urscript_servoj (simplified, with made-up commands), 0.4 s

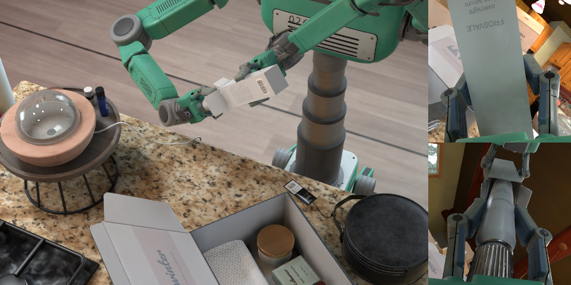R joints 59 48 108 107 52 -45 -67, 519 -127 269, 23 70 68, -20 -65 74, 33. L joints 144 -8 50 110 -147 -88 9, 557 -29 376, 97 -2 25, -20 -64 74, 52. Torso joints 333. Camera 1538 407 1386, -59 -32 -74, -44 90 -3
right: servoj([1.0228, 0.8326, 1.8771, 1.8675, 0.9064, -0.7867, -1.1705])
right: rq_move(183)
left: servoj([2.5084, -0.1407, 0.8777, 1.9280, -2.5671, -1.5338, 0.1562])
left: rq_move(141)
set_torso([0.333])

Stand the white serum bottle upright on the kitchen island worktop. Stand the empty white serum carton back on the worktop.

right: servoj([1.0556, 0.9298, 1.8212, 1.8981, 0.8531, -0.7539, -1.0987])
right: rq_move(195)
left: servoj([2.5196, -0.0642, 0.8921, 1.9395, -2.5556, -1.5097, 0.2102])
left: rq_move(147)
